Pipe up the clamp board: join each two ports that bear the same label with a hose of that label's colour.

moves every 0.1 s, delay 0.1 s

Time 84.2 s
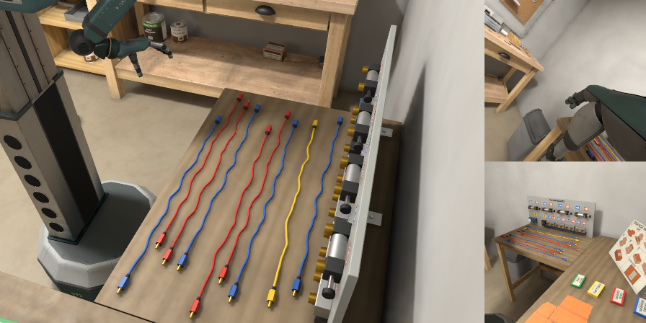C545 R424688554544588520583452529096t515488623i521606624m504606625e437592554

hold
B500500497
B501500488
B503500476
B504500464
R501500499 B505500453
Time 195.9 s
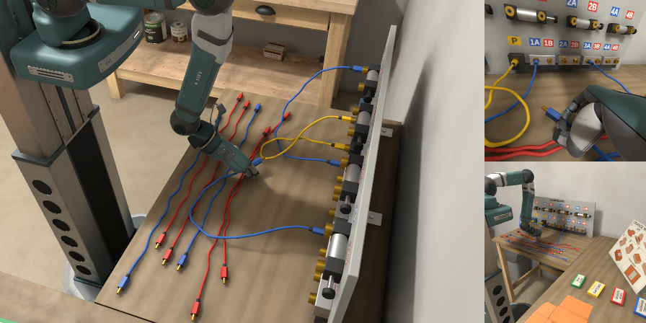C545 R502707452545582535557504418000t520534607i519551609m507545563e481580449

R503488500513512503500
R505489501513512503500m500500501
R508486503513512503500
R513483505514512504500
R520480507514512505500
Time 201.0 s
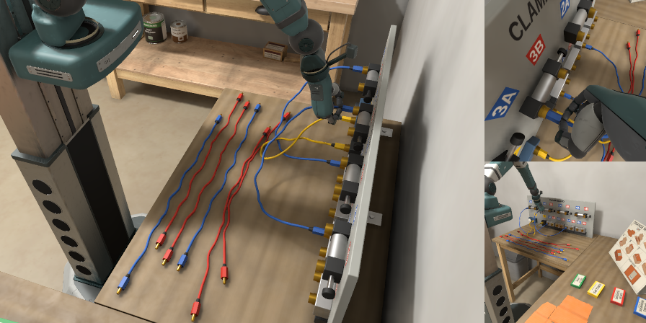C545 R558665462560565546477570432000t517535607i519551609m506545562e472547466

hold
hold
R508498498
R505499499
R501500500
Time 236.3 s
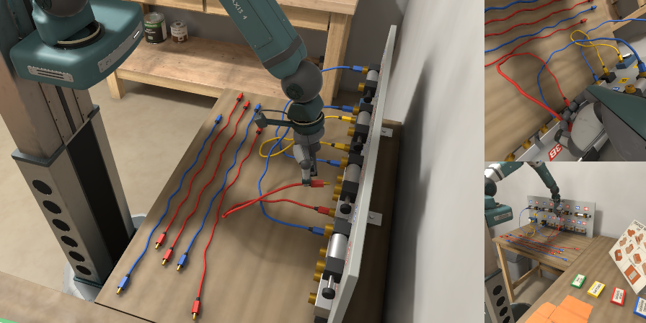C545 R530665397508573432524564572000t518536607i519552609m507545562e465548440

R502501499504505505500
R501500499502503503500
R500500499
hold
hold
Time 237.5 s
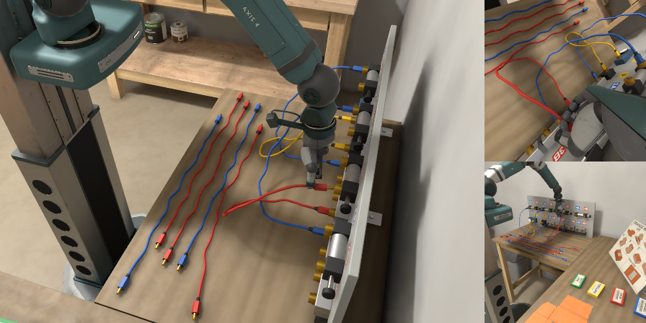C545 R532666396498577436525563574000t518536607i519552609m507545562e468553439

hold
Rt502515491i504485489m500500501
R502499500t502518490i504483487
Rt502520488i504481485
Rt502522486i505479483
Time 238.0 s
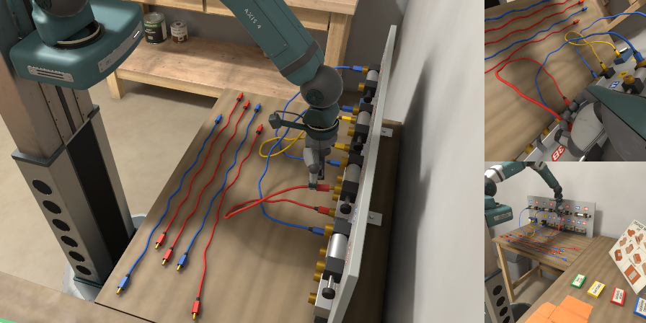C545 R533666396498577436525563574000t518536607i519552609m507545562e468554439

Rt503524483i506478480
Rt503525482i506477479
R505496500
R509493501
R512493499500501500500
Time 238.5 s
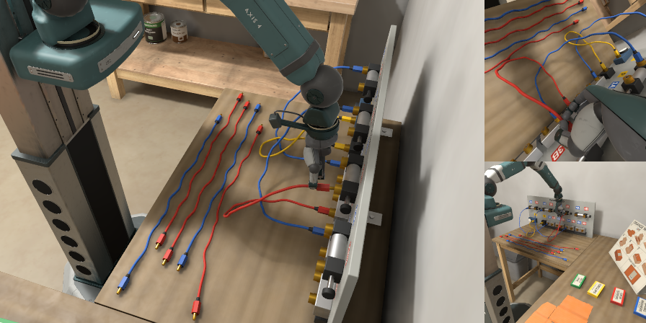C545 R534666396498577436524562574000t518536606i519552609m507545563e468554439

R513495497
R514496496
R513497496
R512496496
hold
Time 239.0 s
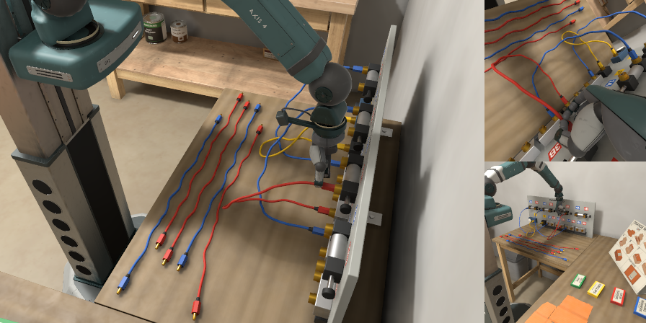C545 R536665396496577437525562574000t518536606i519552609m507545563e469557439

hold
R508497497
R505497499
R502498500
R499499502
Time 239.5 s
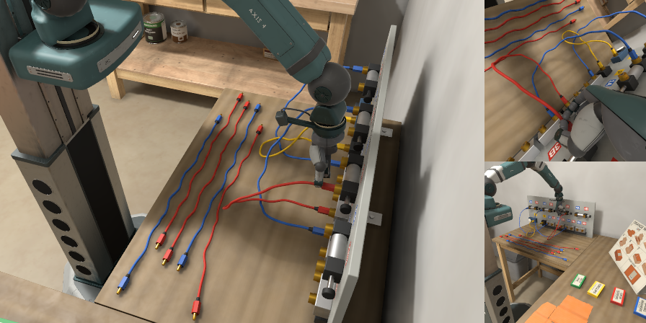C545 R536665396497577436525562574000t519536606i519552609m507545563e469556439

R499499502500499500500
hold
hold
R499499501t503524483
R498499501t502518489i504484486m500500502
Rt500504497i501500495m500499504
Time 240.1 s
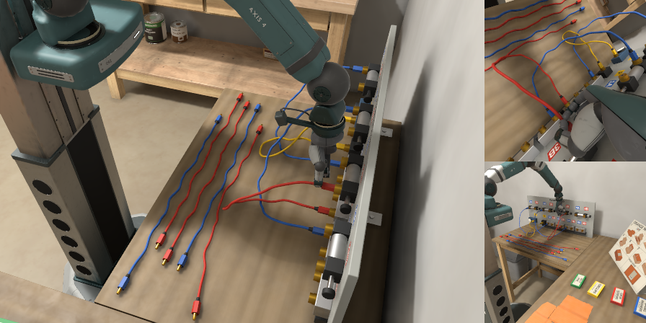C545 R536665396498577436524562574000t518536606i519552609m507545563e469555439

R498498503t499493500i498512498m500497508
R498491509500499500500t499491501i498514499m499499509
R498485517500499499500t500490502i498513501
R495490527500504497500t500495501i499505501
R490499537501511495500t500499499m500500502
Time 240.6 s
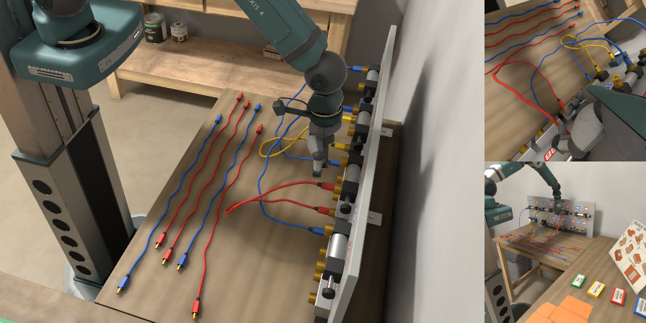C545 R535661401499577436525562574013t517527607i517567608m506544573e468551442

R487505542502515494500t500501499i500499500
R486508544502516493500
R486510545503516493500
R485510545504516493500
R485510545505516492500
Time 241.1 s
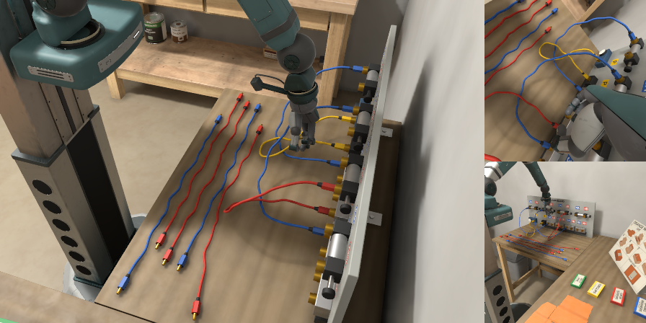C545 R527665424491580441552555566013t517527606i517567608m506543574e465541452

R485510546505516492500
R485510547506516492500
R484511547507516492500
R484510547508515493500
R484510547509514493500
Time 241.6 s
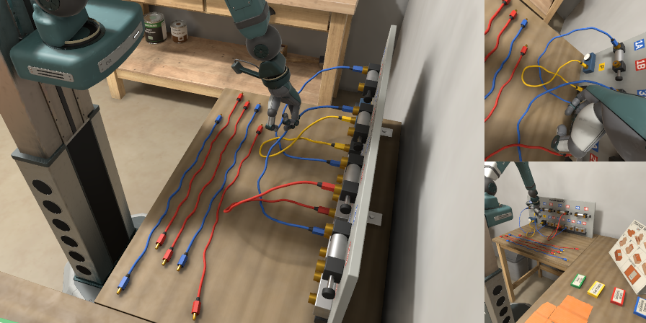C545 R519670449488588453577538551012t517527606i517567608m506543574e463536462

R484511547510514493500
R484511547510514493500
R484510545511513493500
R485510541512513493500
R487511535512513494500
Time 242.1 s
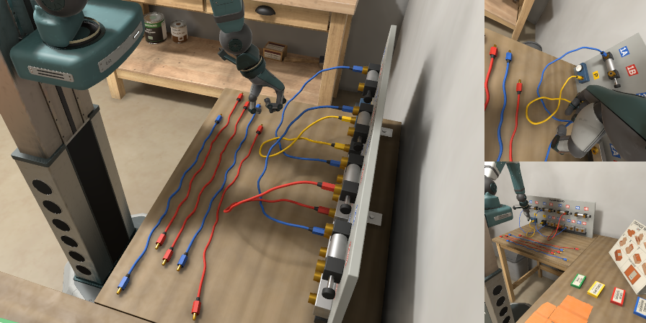C545 R510676473490596474592519535012t517527606i517567608m506543574e464535472

R490512528512514495500
R492511521512514496500
R494511515511514496500
R495511511511514496500
R496511507511514496500
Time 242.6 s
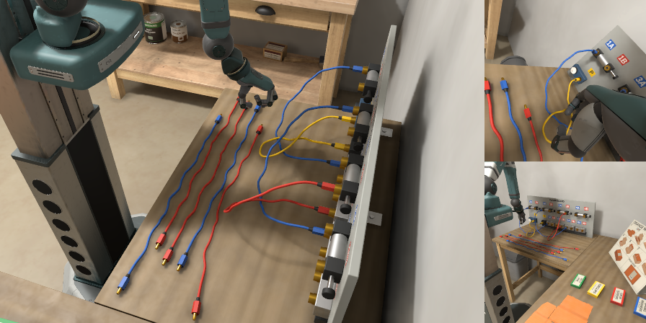C545 R506682486495600497599505512012t517527606i517567608m506543574e468540479

R497511505511514496500
R497511505512514496500
R496512505512514496500
R496512505512514496500
R496512504512513497500
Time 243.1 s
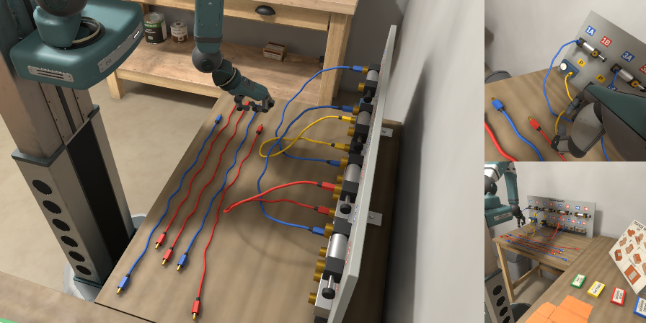C545 R505688490505598518599498486012t517527606i517567608m506543574e473549480

R497512504512513497500
R497512504513513496500
R496512505513513496500
R496515505513512497500
R497518504511510497500
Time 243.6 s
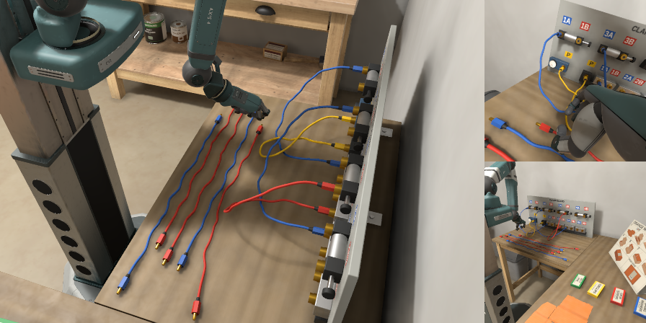C545 R503695493518591538592498462012t517527606i517567608m506543574e479560482

R498522502507506498500
R499524500
R500516500
R500505499500500500500
hold
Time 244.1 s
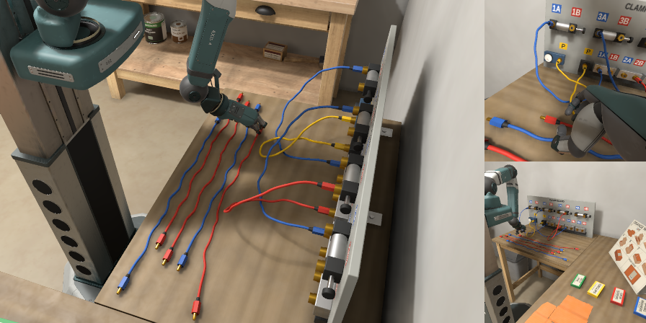C545 R503704494523587545589500455012t517527606i517567608m506543574e483574483

hold
R500500500
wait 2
R507507501499500503500
R514515502499499507500
R515519502498499508500
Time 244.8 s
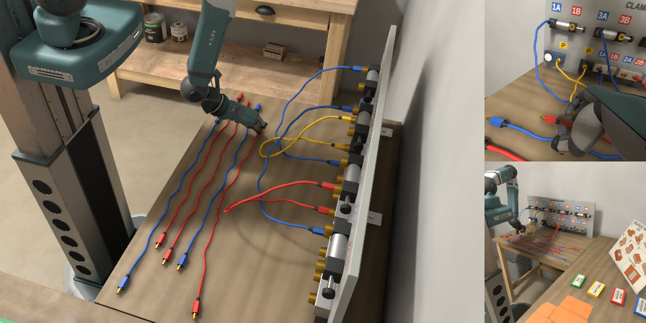C545 R504706494521587544589501455012t517527606i517567608m506543574e483575483

R512519502498499506500
R507517501
R502515500500500501500
R500509499
hold
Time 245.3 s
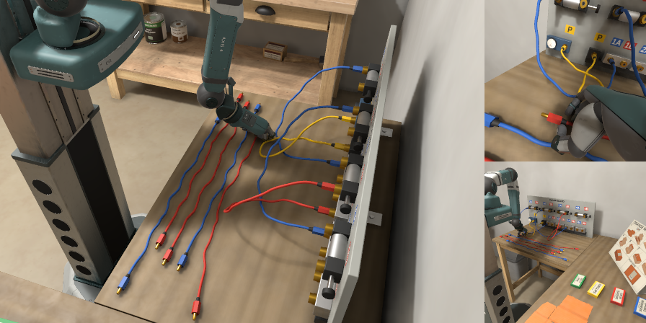C545 R509715495513589543589508456012t517527606i517567608m506543574e484580484

hold
hold
R499502500t500504500i500496501
R499503500
R499503500t500504500i500496501
Rt500503500i500496501
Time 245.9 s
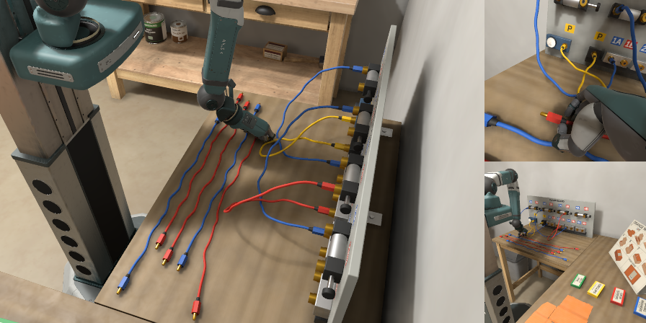C545 R509716495513589543589508456008t518530607i518563607m506543574e484580483

Ri500496501
Rt500499500i500496501
Rt500497500i501496501
R498503501500500501500i501496501
Ri500496501
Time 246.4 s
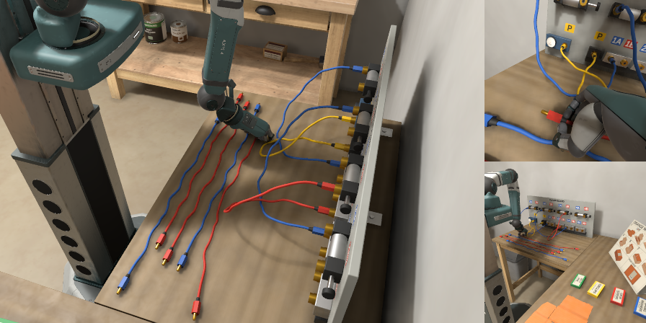C545 R509716495513590543589508456005t518530607i519557607m506543574e484581483

Ri500496501
Rt500499500i500496501
Ri500496501
Rt500505498i500498499
Rt501516493i502490493m500500497
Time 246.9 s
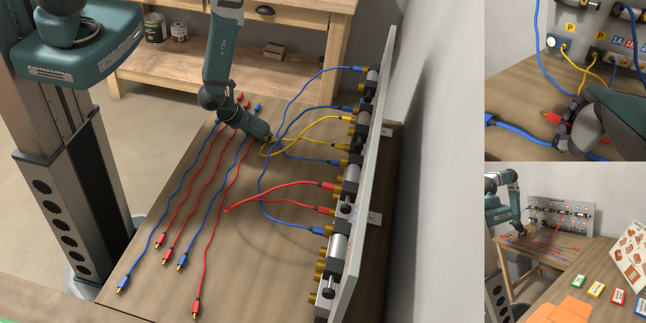C545 R509716495513590543589508456003t518529607i519551607m506543574e484580483

Rt502524487i504483487
Rt503525485i505480485m500500497
Ri505479484m500500497
R499497499t503524484m500500497
R498487497500501501500m500500497
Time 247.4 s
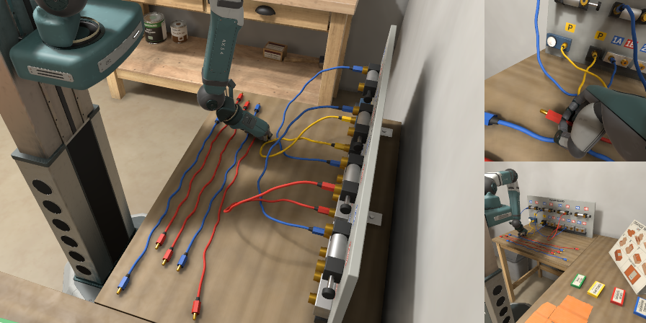C545 R509716495513590542589508456000t518534606i519551607m506543570e484581483

R498474494501503501500m500500497
R498463490503506502500t502521487i504481486m500500497
R497459487505510503500t502517490i504484489m500500497
R498460485507513504500t502515492i503485491m500500497
R498462484508515506500t502518489i504483488m500500497
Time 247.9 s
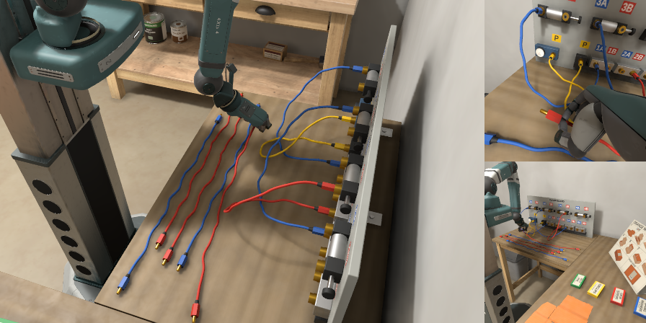C545 R508699490515588546583514447000t518534607i519552608m506543565e481565480

R499463483508516506500m500501498
R501465482508516506500t502516490i504485489m500501498
R504468480507516506500t502514492i503487491m500501499
R508472478507516505500m500501499
R513476476507517504500i503487492
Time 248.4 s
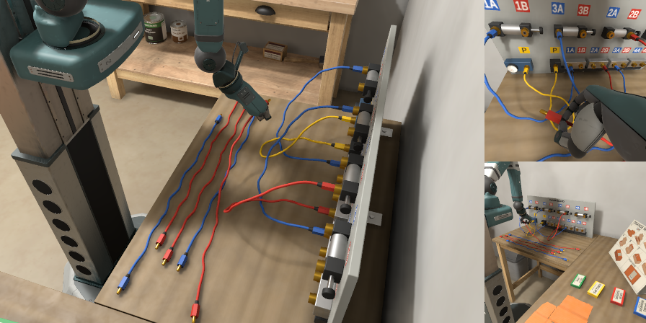C545 R509680480521582553562531428000t518534607i519551608m506545562e470544473

R518480473506517504500
R523484470506516504500
R528488468506516504500
R532491465506517504500
R535492463506517503500i503486491m500500501
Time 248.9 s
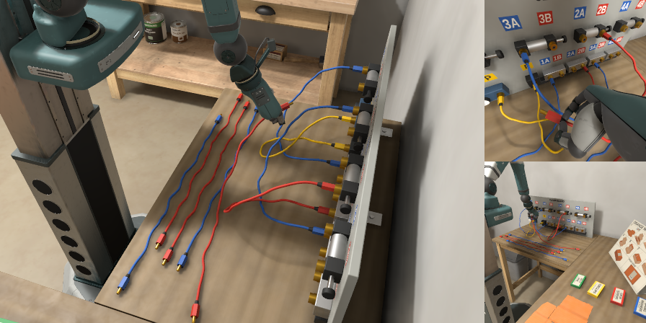C545 R521671466532578554534544417000t518534607i519551608m506545562e464536465

R536493461505517503500t502517490i504484489
R534496462506516503500t502520488i504482487
R528503467506516503500t503522486i505480485
R520512473506517503500t503524484i505479483
R511523479507517504500t504526482i506477481
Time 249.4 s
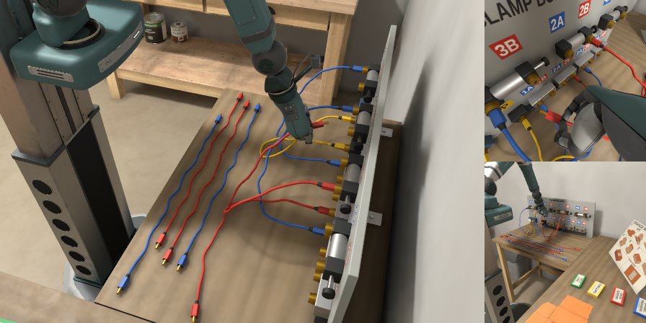C545 R539670447544574551505555416000t518534607i519551608m506545563e466541457

R502532485507516504500
R494541491506516504500
R490546495506516504500
R492548496506515504500t503523484i505480483
R501541495504512503500t503523485i505480484
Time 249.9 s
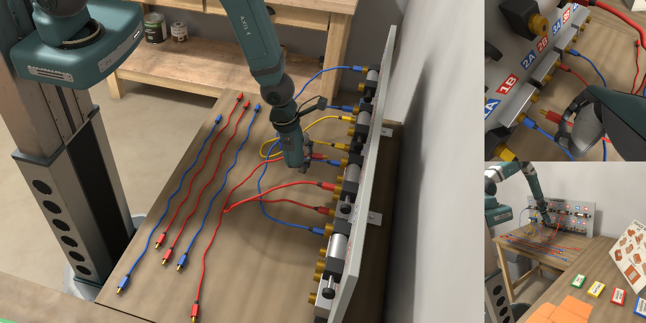C545 R538690442553572545476564427000t518534607i519551608m506545563e474555453

R512527493502506501500t503525483i505478482
R516514492t504526481i506477480
R510506495500500500500t504525482i506478481
Rt503522486i505481485m500500499
Rt502518489i504484488m500501498
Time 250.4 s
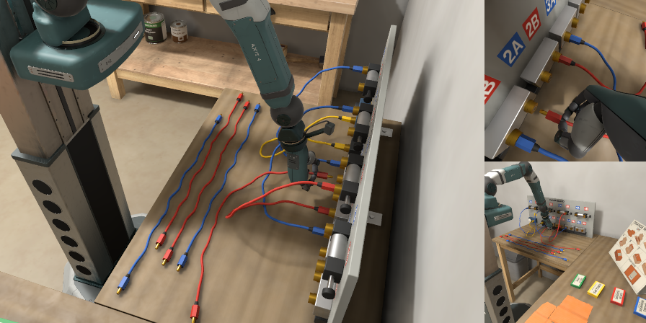C545 R543701439555572543469565431000t518534607i519551608m506545563e479569451

R499499500t502514492i503487491
Ri503487492
Rm500499501
hold
hold
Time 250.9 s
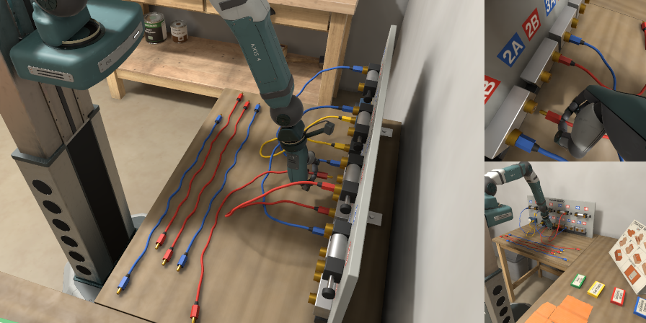C545 R543701439555572543469565431000t517534608i519551608m506545562e479569451

R503499499
R507498497
R507499497
R505500498
R504500498
R505499498
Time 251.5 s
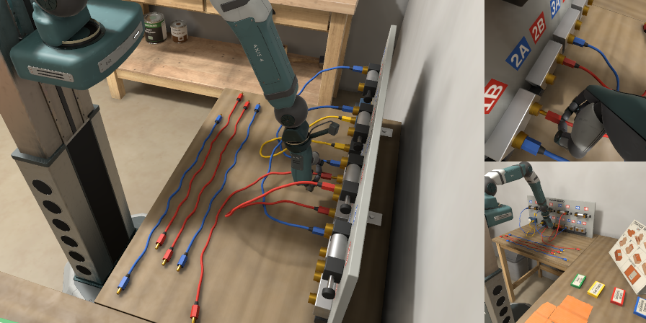C545 R546701438555572543469565431000t517534608i519551608m506545562e479570451

hold
R502500500t502515491i503486490
Rt502518489i504484488
Rt502520487i504482486
Rt503522486i505480485
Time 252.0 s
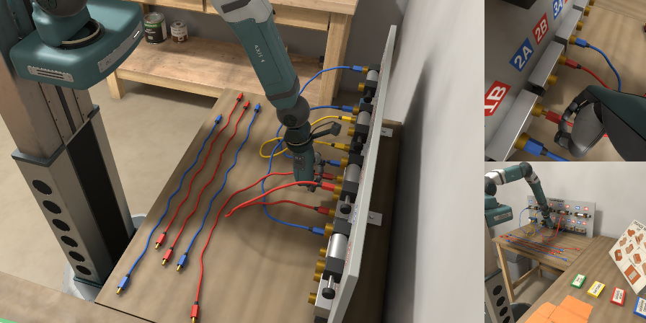C545 R547701438555572543469565431000t517534607i519551608m506545562e479570450

Rt503524483i505479482
R502499499t504526481i506477480
R505498498
R508497497
R512496497
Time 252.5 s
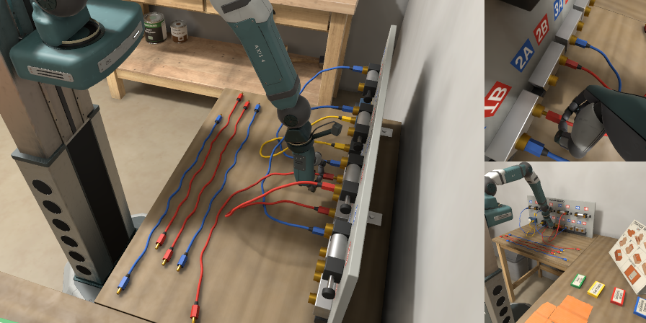C545 R547700437555572543469565431000t518534607i519551608m506545562e479571450

R513496497
R514496496
R515496496
R512496497
hold
